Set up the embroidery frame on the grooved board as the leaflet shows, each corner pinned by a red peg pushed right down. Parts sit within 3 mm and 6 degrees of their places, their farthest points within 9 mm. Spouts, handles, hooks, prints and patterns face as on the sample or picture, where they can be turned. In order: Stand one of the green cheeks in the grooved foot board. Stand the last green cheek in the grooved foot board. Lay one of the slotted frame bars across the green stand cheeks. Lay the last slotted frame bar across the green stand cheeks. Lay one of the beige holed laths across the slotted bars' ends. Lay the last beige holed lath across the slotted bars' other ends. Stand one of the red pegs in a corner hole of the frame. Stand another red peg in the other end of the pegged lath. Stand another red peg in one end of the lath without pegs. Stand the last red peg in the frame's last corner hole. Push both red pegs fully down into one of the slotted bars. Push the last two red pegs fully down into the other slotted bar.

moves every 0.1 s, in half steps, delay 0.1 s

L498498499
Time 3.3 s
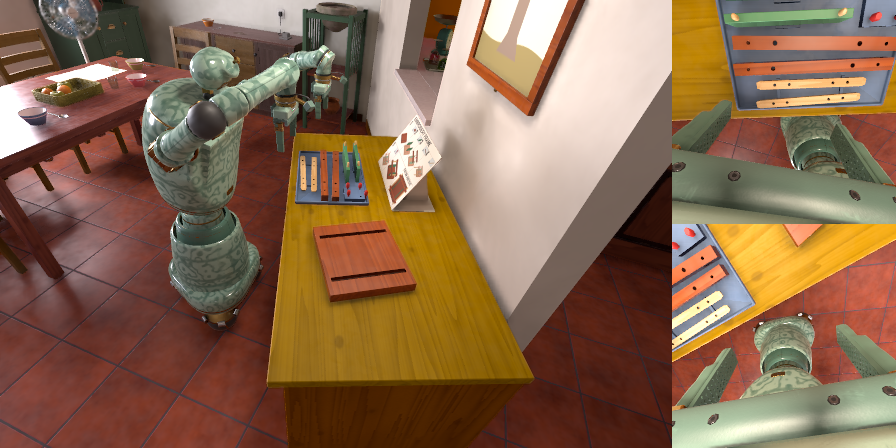C540 R470630511500600500477500403110e428589454 L496641608500600500477500403110e457610665

B501499499
R497498500 B503496498
L500500500 B505492496
B508488494
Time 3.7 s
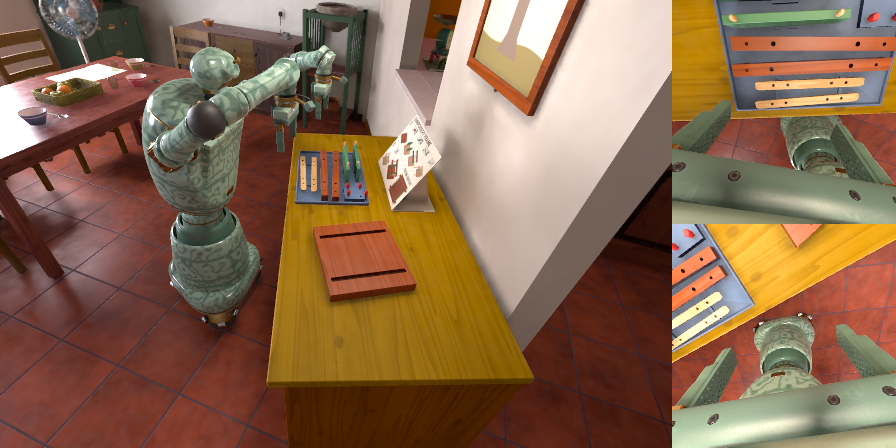C540 R470630509500600500477500403110e428589452 L497641606500600499477499403110e458610663

R500500497 B510484491
B513481489
L498498499 B515478487
B517475486
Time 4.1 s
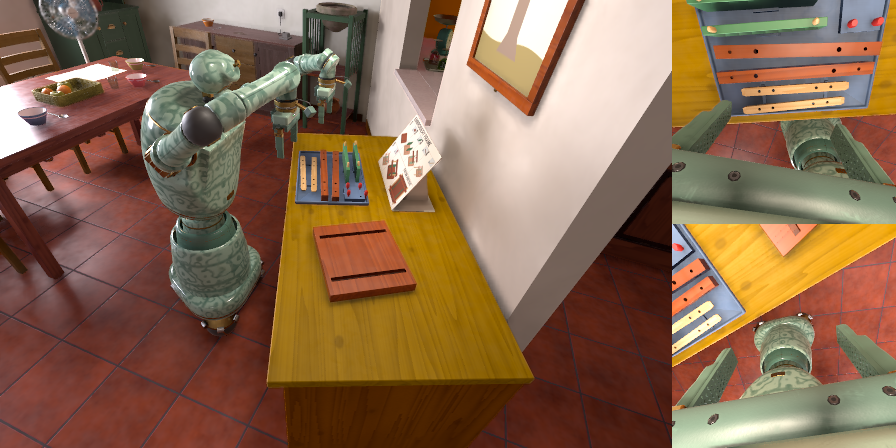C540 R472630496500600500474500404110e428589441 L501641593500600499474500403110e464610651

B518471485
B520469483
B521467482
B523466481
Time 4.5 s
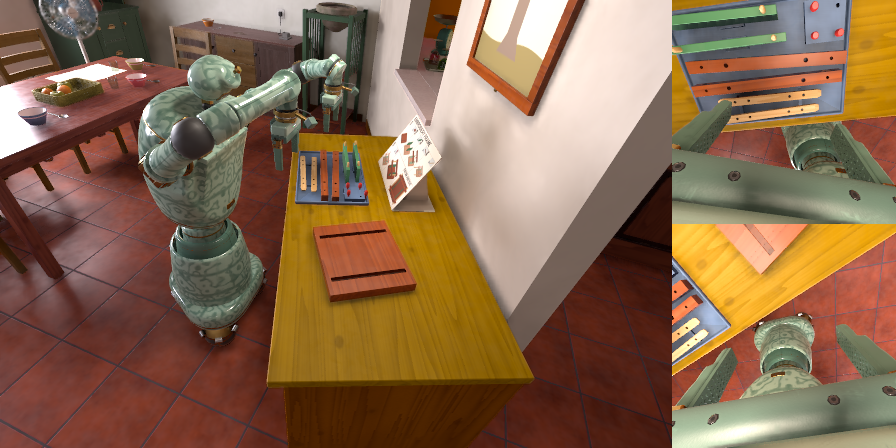C540 R474630477500600500469500405110e427589424 L508641571500600500469500405110e474610632

B523465481
B524464480
B524463480
B523464480
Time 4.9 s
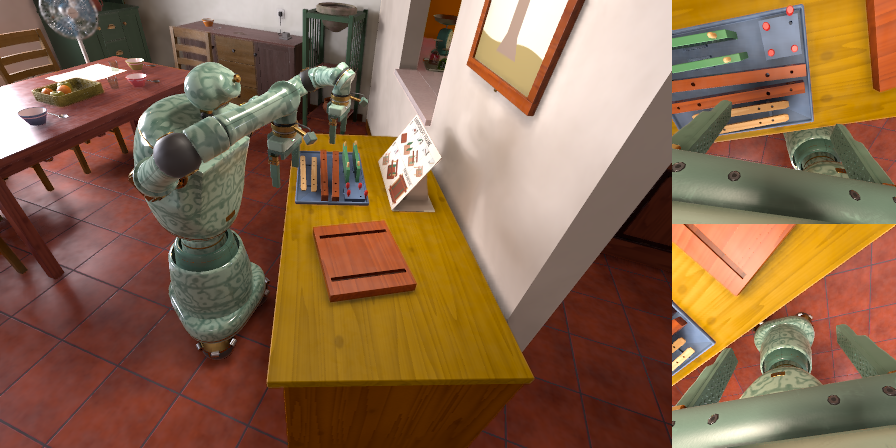C540 R475630453500600500464500407110e425589403 L515641546500600500464500407110e484610608

B522465481
B522467482
B521468482
B519471483
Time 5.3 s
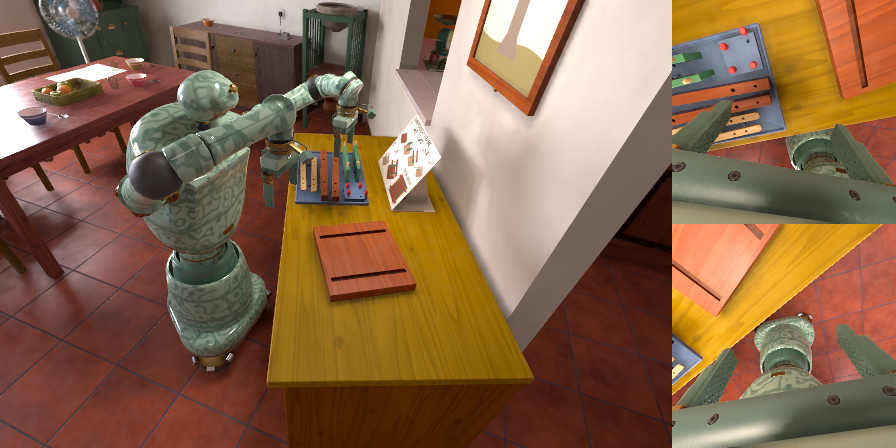C540 R475630431500600500458500409110e422589384 L519641522500600500459500409110e492610586

B518473485
B516476487
B514478488
B512482490
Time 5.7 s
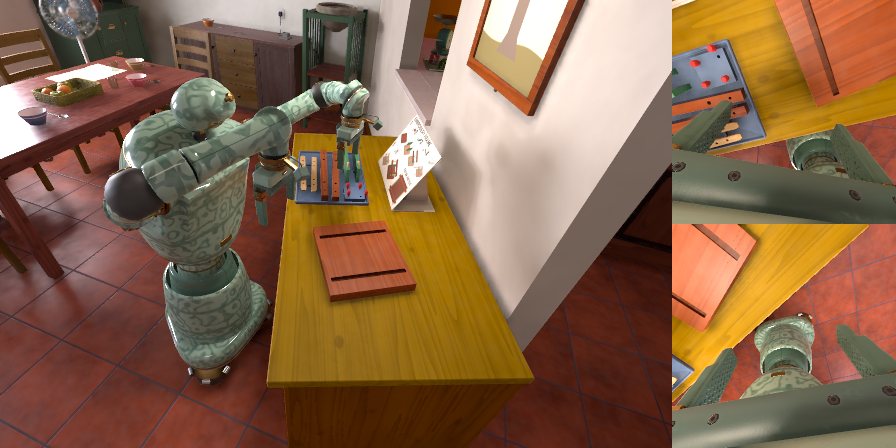C540 R474630414500600500454500411110e419589370 L522641502500600500455500411110e497610569

B510486492
B507490495
B504494497
hold
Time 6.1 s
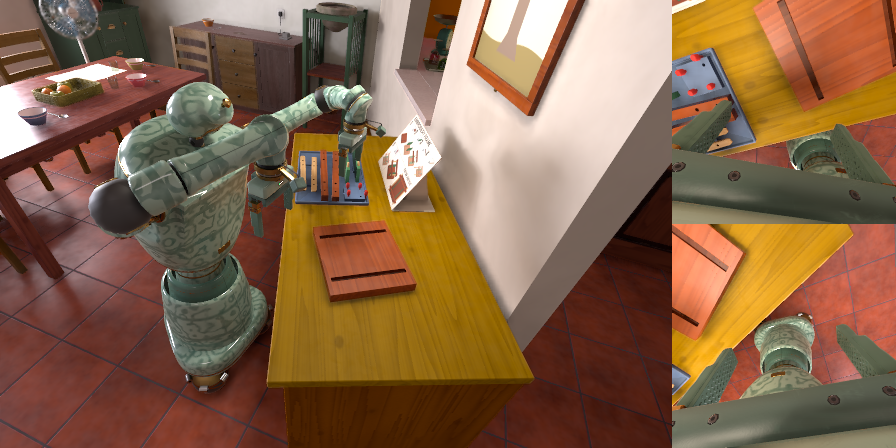C540 R474630408500600500453500412110e418589364 L523641496500600500454500411110e500610561

hold
hold
hold
hold
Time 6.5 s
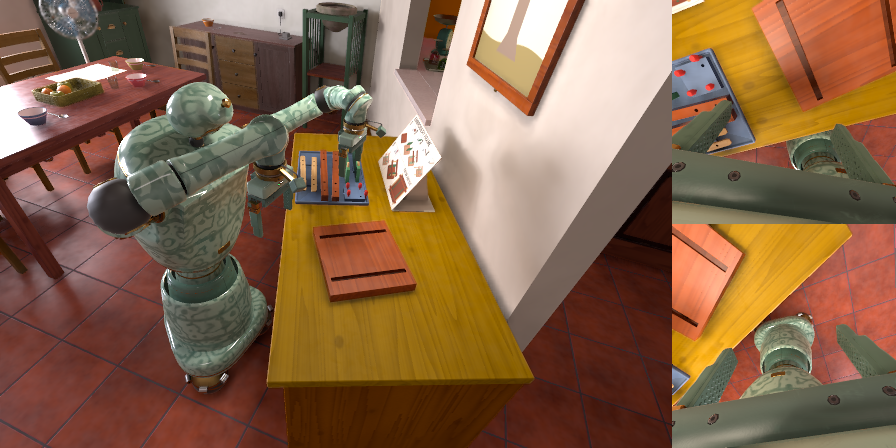C540 R473630408500600500453500412110e418589364 L523641496500600499454500411110e500610561

R492502491500504500500 L500502513500504500500
R484506482500508500500 L502506530500508500492
R467514464500516500500 L505514555500514500500
R455520447500524500500 L508520577500520500493
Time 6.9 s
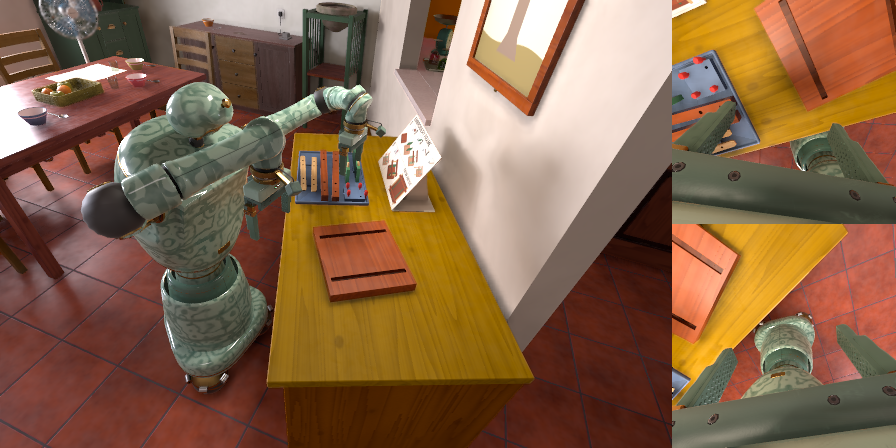C540 R470632404500600500448500415110e414590360 L524643502500600499449500414102e498613566

R445524434500530500500 L511524593500524500500
R437526428500534500500 L512526601500528500492
R435528424500536500500 L513528607500530500500
R434530422499536502500 L511528608503530500493
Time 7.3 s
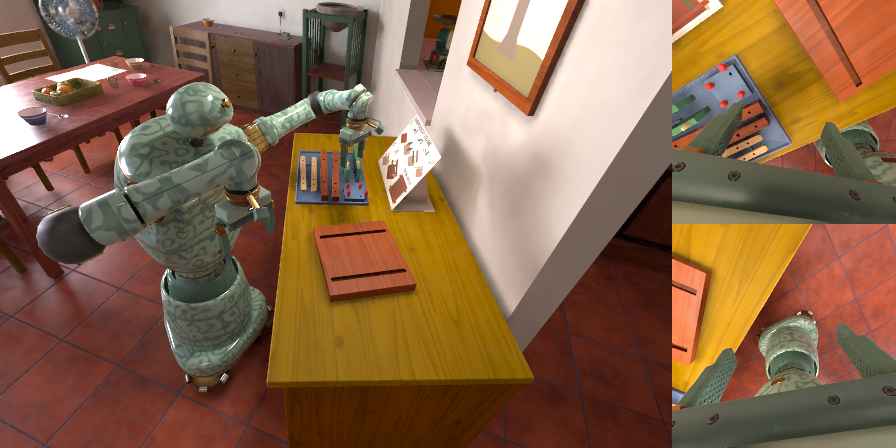C540 R458638389501600501429501429110e399597349 L527649522500600498433499426087e489623579

R435528424499534502500 L513528607503528500500
R437528422499534502500 L514528605501528498493
R437528422499534502500 L513528607500528500500
R435528424497536500500 L513528610502528501492
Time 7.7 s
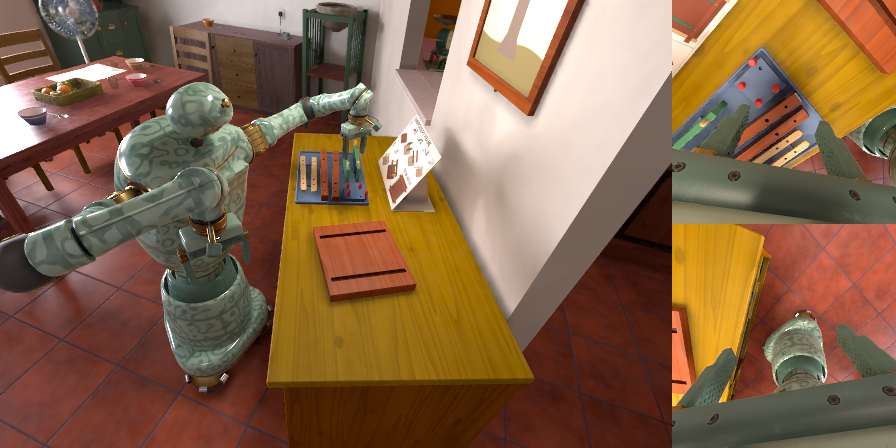C540 R444644373500600501414500449110e381606342 L530655544500600498419499441073e479631588

R435528424497536500500 L514528608503528500500
R437530422500536500500 L514530608501528498493
R437528422500534500500 L514528605501528498500
R437528422499534502500 L514528608503530500493
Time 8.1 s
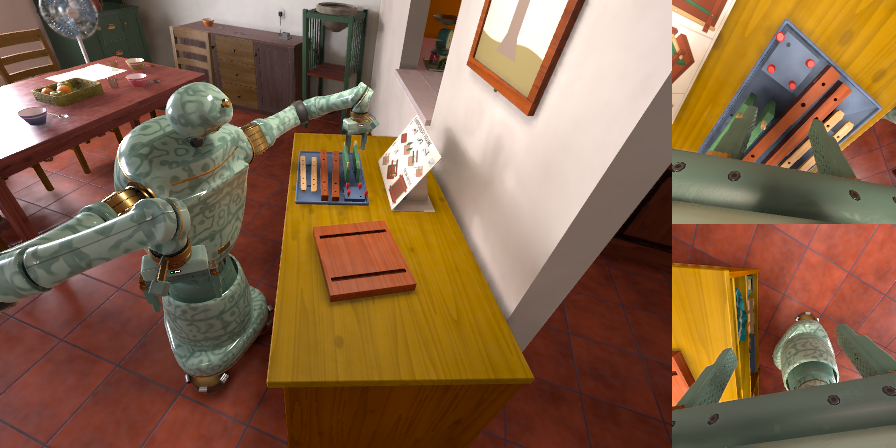C540 R431651357501600501404501473110e364618340 L533661567500600498409499459058e472637592

R442526429499532502500 L514528608503530500500e479510511
R450524438499528502500e455554505 L514528608501528498493e481502508
R462516455499520502500 L514528608501528498500
R475510470499514502500 L514528608501528498494
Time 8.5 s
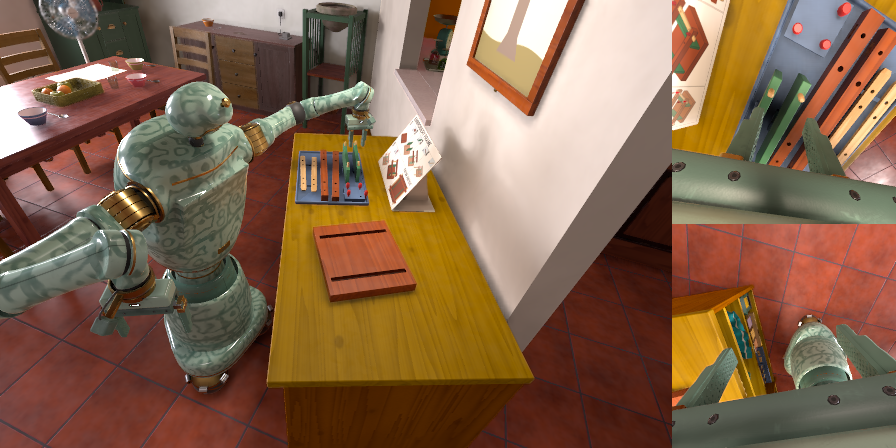C540 R420656345500600501400501492110e354629342 L536667589500600499402500479044e468638594

R491500485 L516524599501526498500
L512522591503524500500
L509516566503518500500
R500500500 L506510541501510498500
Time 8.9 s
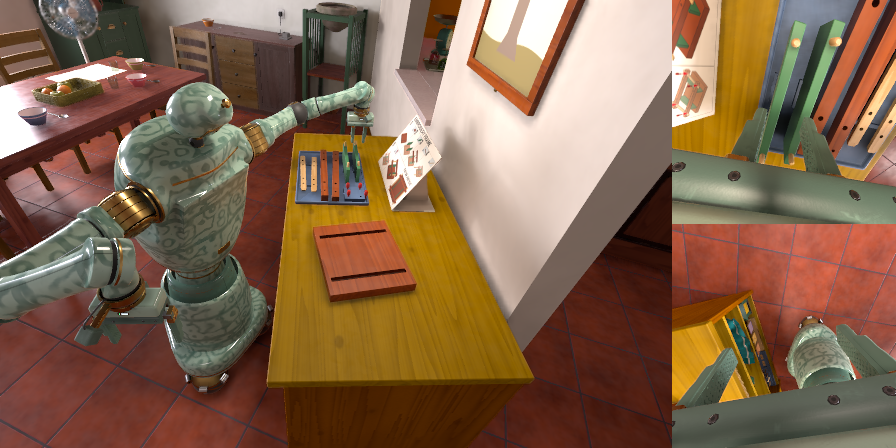C540 R419656343500600501400500495110e353630342 L538672607500600499400499496038e470638593

L504504521502506497500
L502500507501502498497
hold
hold
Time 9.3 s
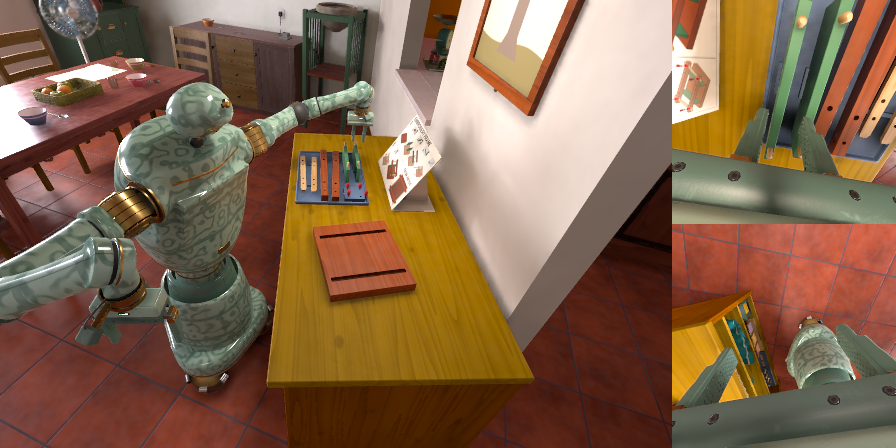C540 R419656343500600500400500495110e353630342 L539672610500600499400500498035e471638593

hold
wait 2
L500512500
L500526500
L499550502501500498500
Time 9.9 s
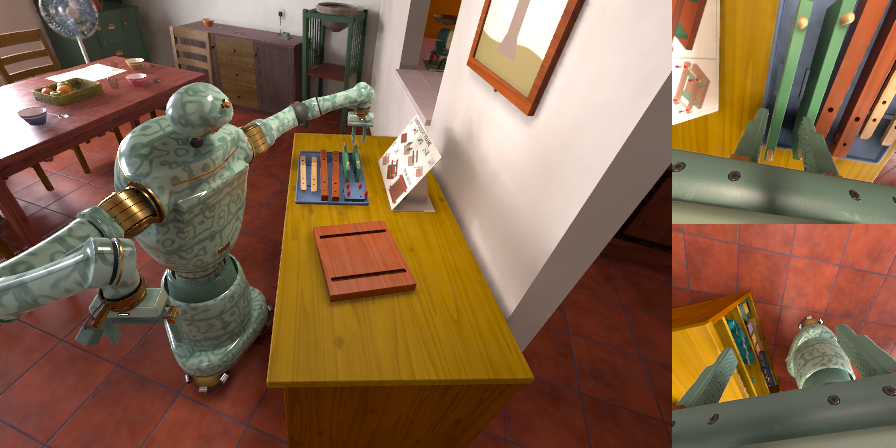C540 R419656343500600500400500495110e353630342 L539675610500600499400500498035e471638593

L502566501
L502566501
L500556500
L499550502e496512499
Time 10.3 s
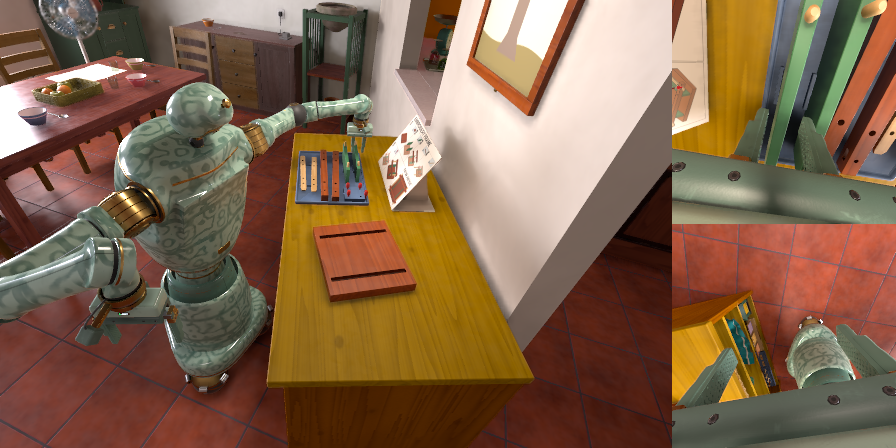C540 R419656343500600500400500495110e353630342 L540688610501600500400501498035e468640594

L499544502500500500500e496512499
L500536500
L498528499
L497516500
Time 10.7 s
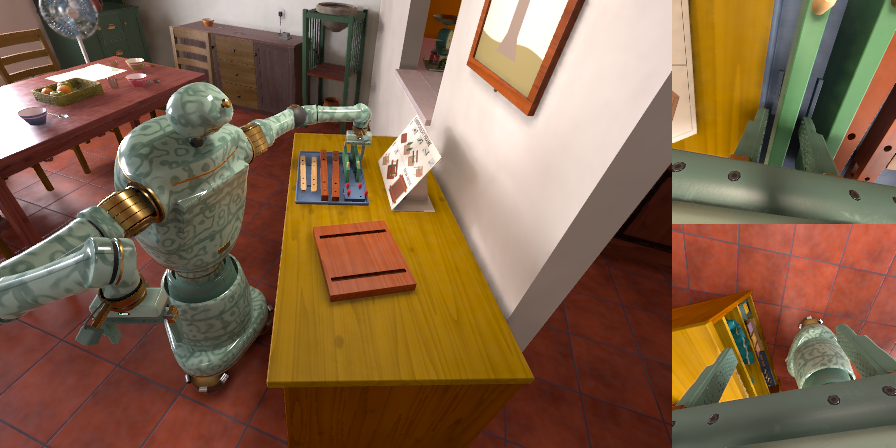C540 R419656343500600500400500495110e353630342 L540696610501600500400501498035e468641594

L499504502
hold
L500498500500500500465
hold
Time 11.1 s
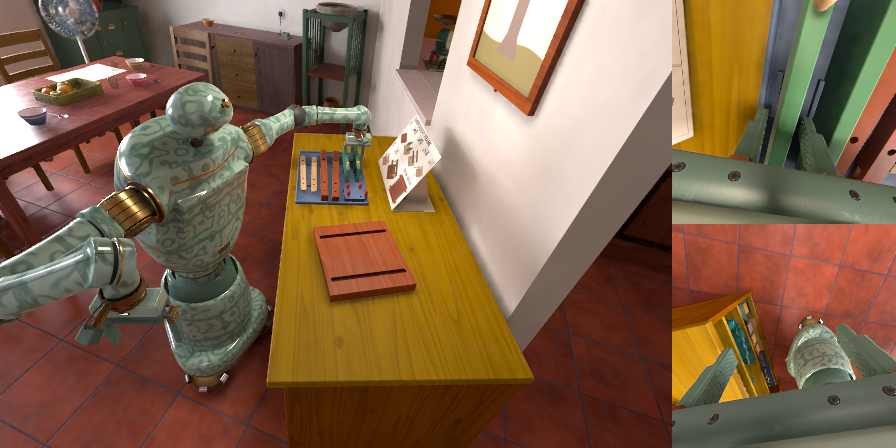C540 R419656343500600500400500495110e353630342 L540697610501600500400501498032e468641594

hold
hold
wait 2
L500486500
L500470500
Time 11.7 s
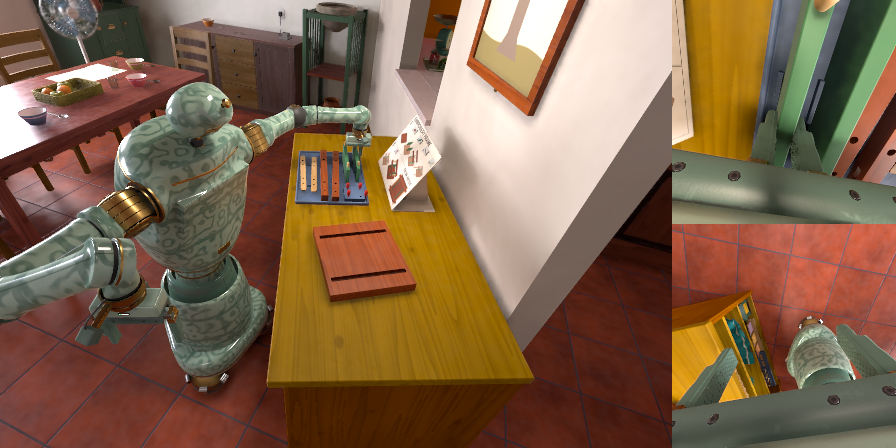C540 R419656343500600500400500495110e353630342 L540697610501600500400501498015e468641594

L499448494500502500500
L500432487
L501434460500508500500
L500448432500516500500
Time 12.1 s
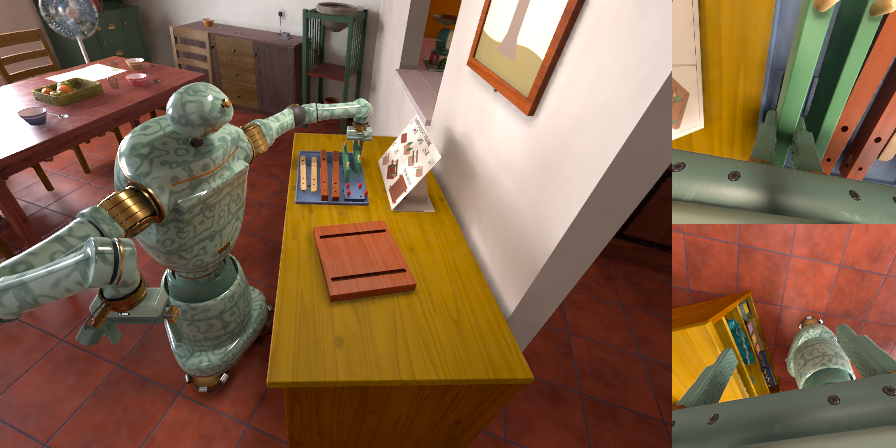C540 R419656343500600500400500495110e353630342 L540684607501600500400501500015e468640594

L500468406500522500500
L500482393499524502500e504502495
L502492387499526502500
L503496386497526500500
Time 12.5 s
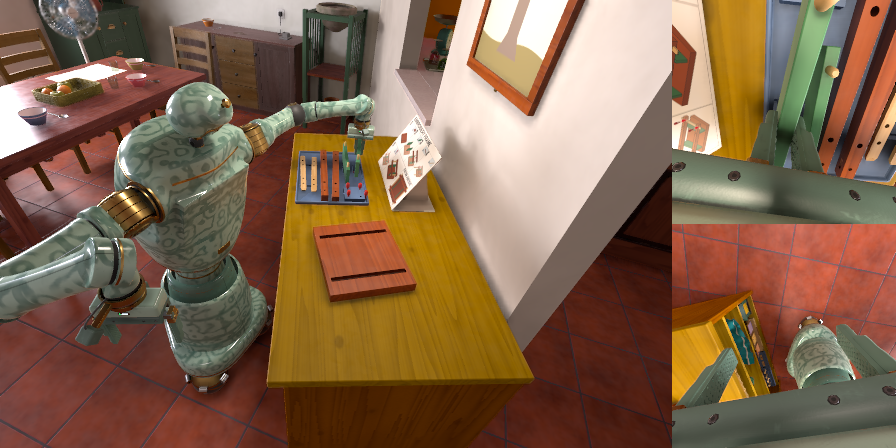C540 R419656343500600500400500495110e353630342 L540680589501600501401501515015e468640594

L501500386497524500500
L501498386499524502500
L501498386499526502500
L502498387500526500500
